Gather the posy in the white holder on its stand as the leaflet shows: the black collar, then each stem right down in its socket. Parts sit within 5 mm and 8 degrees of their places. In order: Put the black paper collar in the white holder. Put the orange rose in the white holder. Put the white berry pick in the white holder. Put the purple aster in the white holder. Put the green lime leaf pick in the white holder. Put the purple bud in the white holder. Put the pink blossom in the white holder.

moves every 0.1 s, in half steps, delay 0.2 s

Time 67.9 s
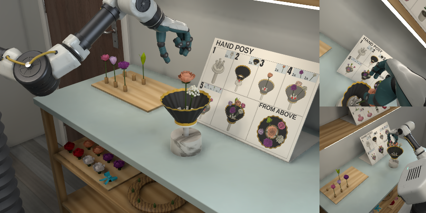C526 R505597546513599506578485561045t515517624i524577625m506576625r490540566l479539560e415591502

R453496607494482497500
R452502605494482497500
R452506605494482497500
R452512603493480495500
R450518603493480495500
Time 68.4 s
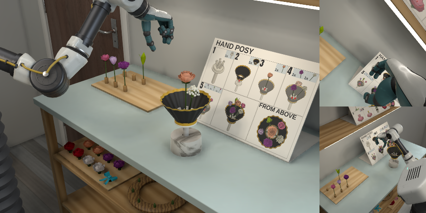C526 R494597572516599504567487573045t515517624i524577625m506576625r490540566l479539560e418602520

R450524601493480495500
R452528599493480495500
R453532596491478495500
R452538597491478495500
R449540593491478495500
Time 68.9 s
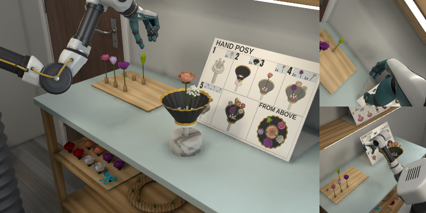C526 R482603598520598501552489584045t515517624i524577625m506576625r490540566l479539560e414612544

R447542591491480495500
R447544589491480495500
R447546589493480495500
R446546587493480495500
R446546585494480497500
